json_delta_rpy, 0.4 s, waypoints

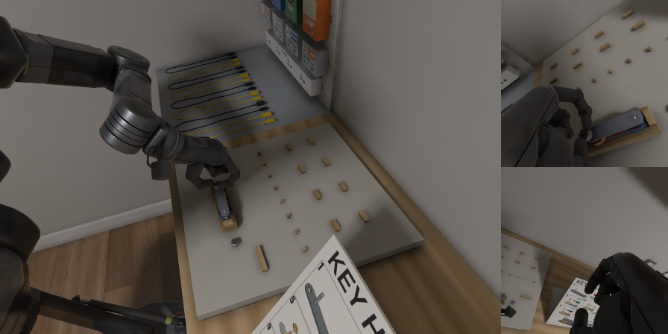R 298 46 563, 0 0 -100, 100 0 0, 11, tips 18 29 106, 17 65 108, 6 44 74, -10 40 66, -21 39 60. L 351 215 70, 0 0 -100, -90 -43 0, 0, tips 10 -36 106, 27 -57 108, 7 -45 70, -10 -42 62, -22 -41 56. Base. Camera 472 -204 533, -8 71 -70, 99 -1 -12

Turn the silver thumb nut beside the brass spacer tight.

{"right": {"position": {"x": -0.2, "y": 0.2, "z": 0.1}, "rotation": {"roll": 0.2, "pitch": -0.1, "yaw": 0.0}, "grip": 0.12, "thumb": {"thumb_x": 0.2, "thumb_y": -0.7, "thumb_z": 0.1}, "index": {"index_x": -0.2, "index_y": 0.1, "index_z": 0.0}, "middle": {"middle_x": -0.1, "middle_y": 0.1, "middle_z": 0.7}, "ring": {"ring_x": -0.1, "ring_y": 0.8, "ring_z": -0.4}, "little": {"little_x": 0.5, "little_y": -0.3, "little_z": -0.2}}, "left": {"position": {"x": 0.5, "y": 0.3, "z": -1.0}, "rotation": {"roll": 0.2, "pitch": -0.3, "yaw": -0.1}, "grip": 0.05, "thumb": {"thumb_x": -0.1, "thumb_y": 3.5, "thumb_z": -0.1}, "index": {"index_x": 0.1, "index_y": -5.1, "index_z": -0.2}, "middle": {"middle_x": 0.0, "middle_y": 0.0, "middle_z": -0.8}, "ring": {"ring_x": 0.0, "ring_y": 0.0, "ring_z": 0.2}, "little": {"little_x": 1.0, "little_y": -0.2, "little_z": -0.8}}, "base": {"forward": 0.0, "left": 0.3, "turn_left": 0.0}}
